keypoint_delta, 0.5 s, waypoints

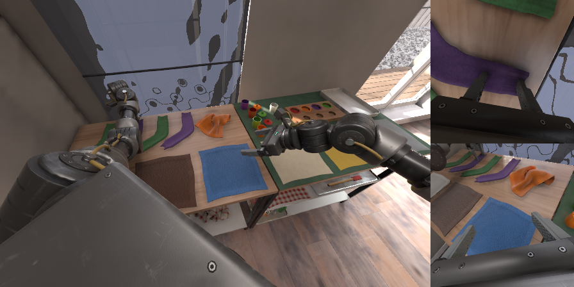R 137 431 385, -65 62 45, 57 0 82, 110. L -441 576 653, 0 100 0, -23 0 97, 57. Base. Head 34 49. Camera 1310, 0 75 66, 100 0 0

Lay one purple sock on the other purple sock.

R499500500501500501502500500 L500501500502501494498501507 B500500500 E500500
